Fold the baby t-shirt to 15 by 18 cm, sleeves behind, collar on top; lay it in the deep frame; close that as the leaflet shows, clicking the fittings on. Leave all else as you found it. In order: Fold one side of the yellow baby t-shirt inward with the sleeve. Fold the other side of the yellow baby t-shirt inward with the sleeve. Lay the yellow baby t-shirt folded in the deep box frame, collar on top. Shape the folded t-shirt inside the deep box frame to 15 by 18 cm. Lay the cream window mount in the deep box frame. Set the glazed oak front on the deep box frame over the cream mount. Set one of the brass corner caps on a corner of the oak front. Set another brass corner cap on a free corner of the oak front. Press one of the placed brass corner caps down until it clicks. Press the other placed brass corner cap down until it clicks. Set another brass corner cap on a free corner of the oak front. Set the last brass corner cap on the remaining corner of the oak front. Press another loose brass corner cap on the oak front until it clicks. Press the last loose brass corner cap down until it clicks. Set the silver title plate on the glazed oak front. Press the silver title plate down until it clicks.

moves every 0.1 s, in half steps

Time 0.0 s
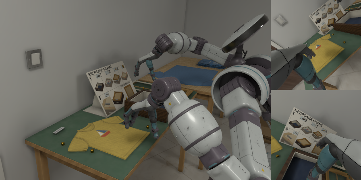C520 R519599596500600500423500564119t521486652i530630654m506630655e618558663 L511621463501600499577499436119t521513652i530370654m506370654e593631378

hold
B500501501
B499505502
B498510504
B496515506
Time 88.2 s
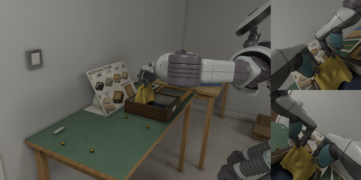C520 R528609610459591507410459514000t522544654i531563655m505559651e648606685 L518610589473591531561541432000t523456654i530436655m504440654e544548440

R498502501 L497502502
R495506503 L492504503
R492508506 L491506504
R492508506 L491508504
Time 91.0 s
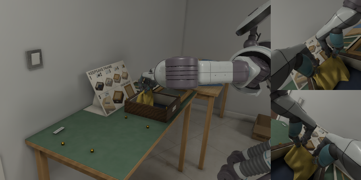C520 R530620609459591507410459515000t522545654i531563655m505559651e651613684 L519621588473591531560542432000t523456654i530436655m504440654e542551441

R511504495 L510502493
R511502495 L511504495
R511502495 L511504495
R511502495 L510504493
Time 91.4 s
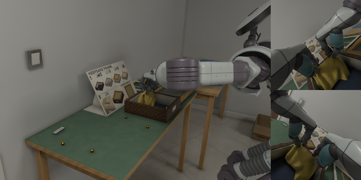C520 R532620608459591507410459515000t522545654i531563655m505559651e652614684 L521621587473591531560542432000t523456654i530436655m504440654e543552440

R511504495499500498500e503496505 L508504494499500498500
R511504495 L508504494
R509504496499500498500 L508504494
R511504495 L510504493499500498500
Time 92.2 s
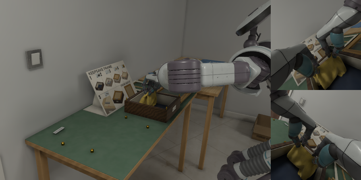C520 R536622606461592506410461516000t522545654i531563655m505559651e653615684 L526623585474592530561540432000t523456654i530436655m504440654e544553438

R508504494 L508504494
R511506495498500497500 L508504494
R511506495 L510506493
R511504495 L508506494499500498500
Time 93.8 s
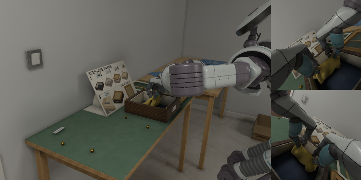C520 R544627602467594502407467517000t522545654i531563655m505559651e655617684 L533627580480594527564533430000t523456654i530436655m504440654e546555436

R508506497498500494500 L507506495497500495500
R508506497497500495500 L507506495497500495500
R509508496498500497500 L508506497
R508506497498500497500 L508508497498500497500
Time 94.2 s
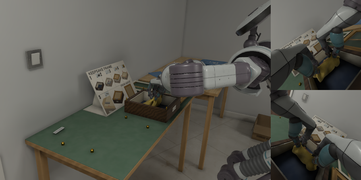C520 R546628601470595500406470518000t522545654i531563655m505559651e655618684 L535629579483595525565530430000t523456654i530436655m504440654e546555436

R507508495498500494500 L507508495498500494500
R507508495498500494500 L507508495498500494500
R508508497499500496500 L508506494497500495500
R509508496498500497500 L508508494
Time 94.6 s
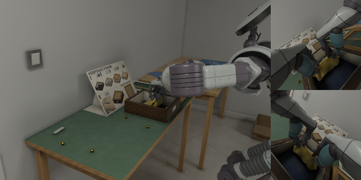C520 R547629600473596499405474518000t522544654i531563655m505559651e655618684 L536630579486596524566527429000t522456654i530436655m504440654e546555436

R508508497497500495500 L508508497498500497500
R508508497497500495500 L507508495497500495500
R508508497497498495500 L507508495497500495500
R508508497 L507508495497500495500
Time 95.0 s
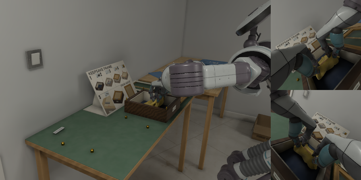C520 R549631599476597497405477519000t522544654i531563655m505559651e656619683 L538632578489597522566523429000t522456654i530436655m504440654e546555436

R508508497499500496500 L508508497498500494500
R507508495498500494500 L505508497
R507508495497500492500 L505508497497500495500
R506508498495500493500 L507510495495500493500
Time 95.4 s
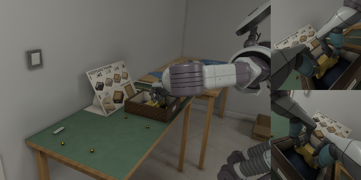C520 R550633598480598495404481519000t522544654i531563655m505559651e656620683 L540634577492598520567520429000t522456654i530436655m504440654e546555436

R506508498497500495500 L508508497495500493500
R506508498498500494500 L507508495497500495500
R507508495497500492500 L505508497497500495500
R507508495495500493500 L505508497497500492500
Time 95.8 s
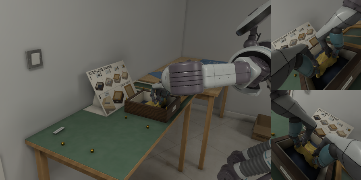C520 R552635598483598494403485519000t522544654i531563655m505559651e656620683 L541635576496598518568516428000t522456654i530436655m504440654e545554436

R505508497495500493500e500496503 L505510497497500492500
R506508498497500492500 L505508497495500493500
R506508498497500492500 L505510497495500493500
R506510498495500493500 L505510497495500493500
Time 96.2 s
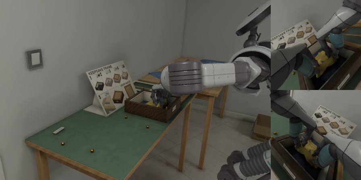C520 R553637596489599491402491520000t522544654i531563655m505559651e655620683 L543637575501599515568510428000t522456654i530436655m504440654e545554437

R506510498495500493500 L505510497497500492500
R506510498497500492500 L505510497495500493500
R505508497497500492500 L505510497495500493500
R503510498495500493500 L503510498495500493500
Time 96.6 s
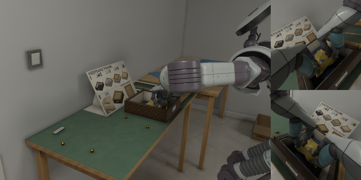C520 R555639596493599488402496520000t522544654i531563655m505559651e655621682 L544640575506599512569505428000t522456654i530436655m504440654e544553438

R504510499497500495500 L503510498497500492500
R504512499498500494500 L503510498497502492500
R505512497497500492500 L503510498495502493500
R503512498495500493500 L503510498497500495500
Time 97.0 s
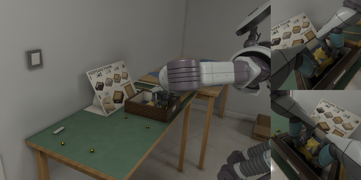C520 R556641595498599486402501520000t522544654i531563655m505559651e655622682 L545642574511599510568500427000t523456654i530436655m504440654e544552439

R504510499497500495500 L502512499497500495500
R504512499498498494500 L503512498495500493500
R503512498497498492500 L503512498495500493500
R502512499495500493500 L503512498497500495500
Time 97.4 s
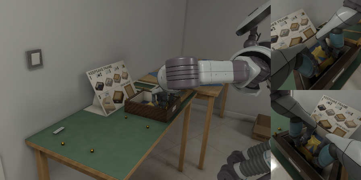C520 R556643595501599484402504519000t522544654i531563655m505559651e656622681 L546644574514599508568496427000t523456654i530436655m504440654e542551441

L502510499498500497500
R501504502499500498500
R501500502
hold
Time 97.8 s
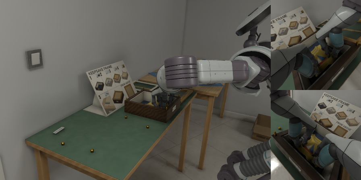C520 R557644595504598482402507520000t522544654i531563655m505559651e656623681 L546645573516598506568494427000t523456654i530436655m504441654e542551442

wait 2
R500500500t504541481i497473487m501496498 Lt504457480i498528486m503510494
Rt502520492i499495497m501507501 Lt501478491i499505497m501496498
Rt500497498i499512499m500519503 Lt499502498i500489499m501484500
Rt499490500i499517499m500519503 Lt498509499i500483499m500480501
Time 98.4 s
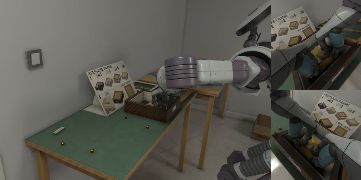C520 R557644595504598482402507520000t522546653i531566656m506563652e656623681 L546645573516598506568494427000t523455653i530434656m506436654e542551442

Rt499485501i499517499m500519503 Lt498514500i500484498m501482500
Ri499513499m500509501 Li500488500m500490501
Rt500496500i500503500m500503500 Lt500504500i500497500m500497500
Lm500501500
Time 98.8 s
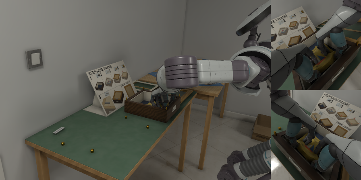C520 R557644595504598482402507519030t521533653i529584654m506583654e656623681 L546645573516598506568493427030t521467653i530416654m506417655e542551442

Rt500505500i500501501 Lt500499500m500502500
Rt501511498i500498499m500498499 Li500501500
Rt501518496i500494498m500496498
Rt502518495i500490497m500494498
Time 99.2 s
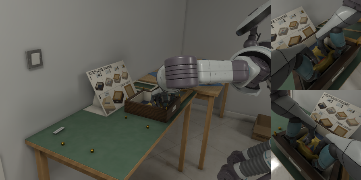C520 R557644595504598482402507519017t522543651i530581654m506581653e656623681 L546645573516598506568493427027t521466653i530418654m506419654e542551442

Rt501510497i500494498m500496499 Lt501498500i500501500m500501500
Rt500501500i500499500 Lt501490498i500506499m500504499
Rt499496502i500502501m500501501 Lt502482495i500511497m500507498
Rt499494502i500503501 Lt502482495i500511497m500507498
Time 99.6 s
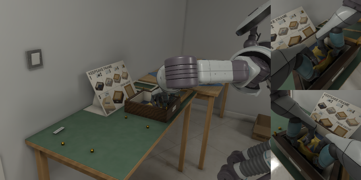C520 R557644595504598482402507519007t522550650i530577653m506577653e656623681 L546645573516598506568493427014t522458651i530424653m506422654e542551442

Rt499494502m500501501 Lt501492498i500505499m500504499
Ri500502501 Lt500501501i500500501m500501500
Rt500496501i500502501 Lt499504502i500499501
Rt500497501 Lt499505502i500498501m500500501
Lt499505502
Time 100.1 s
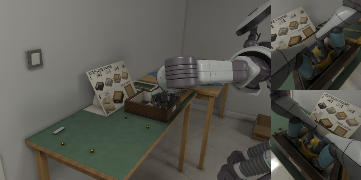C520 R557644595504598482402507519016t522543652i530581654m506578654e656623681 L546645573516598506568493427008t522454651i530426653m506425653e542551442

Rt500498501m500501501
Ri500501501 Lt500503501
R500486500i500501500 L500486500
R498470501 L498470501i500499501
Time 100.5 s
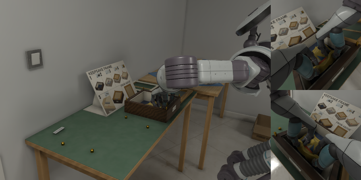C520 R557643595504598482402507520019t521541653i530582654m506579655e656623681 L546644573516598506568493427013t522458652i530425654m506425654e542551441

R498458501m500499500e485474506 L498458501t500501501
R498458501t500496500i500498500m501500500 L498456501
R495456503t500493500i500500501m500502500 L497456502t500504500i500497500m500496500e508498487
R495458503 L494458502t500506500i500495500m500493501
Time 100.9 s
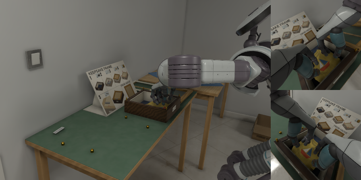C520 R556634595504598482402507520023t521537653i530581655m506580655e653618682 L545635574516598506568494427017t522461653i530423655m506423654e544549439

R495470503 L494470499
L497486500
Lm500499500
hold
R500500500 L500500500
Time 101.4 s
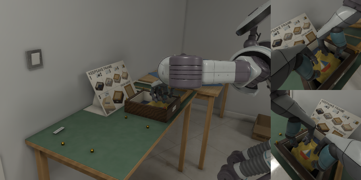C520 R556631595504598482402507520027t521534653i530582655m506581655e651616682 L545632574516598506568493427026t521465653i530419655m506419655e545549438

hold
hold
R494474512502496503500 L484472499500500503500
R487450526506492505500 L466446497499500506500
R484436536507492507500 L456434497500502507500
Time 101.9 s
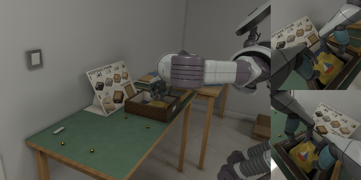C520 R554626598502599484402505517027t521534653i530582655m506581655e651613684 L541627573514599506569495427026t521465653i530419655m506419655e546548437

R486444539506492505500 L458442496500502507500
R486454542506490505500 L459452494500500507500
R483464546507488503500 L458460493500500507500
R483472549507486503500e516468523 L457466494499502506500
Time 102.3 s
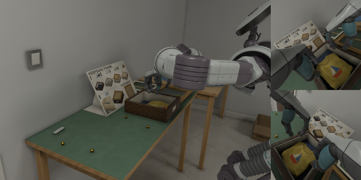C520 R551616608500599489400501509027t521534653i530582655m506581655e652606687 L532616572509599506568498427026t521465653i530419655m506419655e548548434

R482476552506484501500 L458468493496502505500
R484478558504482502500 L458470493496500505500
R485478559503482500500 L460474492496500505500
R486480564504482502500 L459476490498502504500
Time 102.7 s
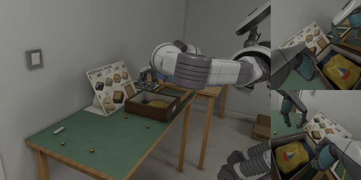C520 R548612618500600492400500498027t521534653i530582655m506581655e656601692 L524611571507600504568499426026t521465653i530419655m506419655e549547433

R484482565506482501500 L459476490498502504500
R486486566506484501500 L459480487496502505500
R485484572506484501500 L459482487
R487488575506482501500 L460486489496500505500
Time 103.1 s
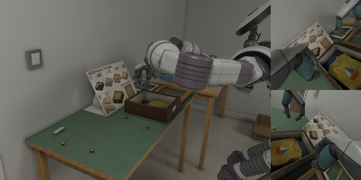C520 R545608633501600496401500484027t521534653i530582655m506581655e660598695 L515606568504600502566499425026t521465653i530419655m506419655e549546433

R488490580506482501500 L459488487496500505500
R487494582504484502500e522484514 L461492486496502505500
R488496580504484502500 L462496485498502504500
R492498552 L476498490
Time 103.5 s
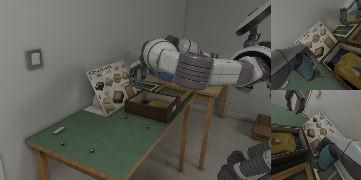C520 R542607650500600500404500473027t521534653i530582655m506581655e664595698 L507604565501600500566500425026t521465653i530419655m506419655e550546432

R497500520
hold
L502500499
hold
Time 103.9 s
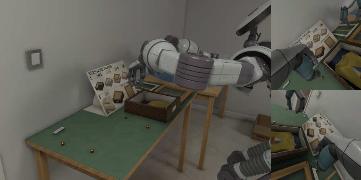C520 R542607651500600500404500472027t521534653i530582655m506581655e665595698 L506604565500600500566500425026t521465653i530419655m506419655e550546432

Rt505502501i500505500m500501500
Rt535518497i502531500m500515504
Rt558540482i504559492m499556503
R500500500t559562461i507582470m500580492
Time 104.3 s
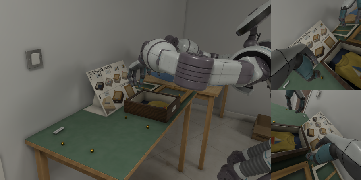C520 R542607651500600500404500473041t566558646i532624653m505615661e665595698 L506604565500600500566500425026t521465653i530419655m506419655e550546432

Rt528571447i506563468m501586471
Rt493560453i504533477m501553472
Rt483536472i501510491m501525481
Rt491512490i499498502m500505496
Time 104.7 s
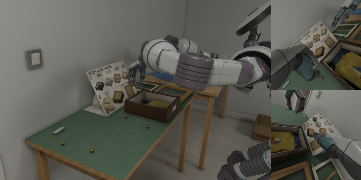C520 R542607651500600500404500473032t576626593i537672625m506684632e665595698 L506604565500600500566500425026t521465653i530419655m506419655e550546432

Rt498492506i492475520m499474517
Rt494473515i488434533m499416521
Rt478458515i491402525m501379482
Rt458449503i496412509m503402446
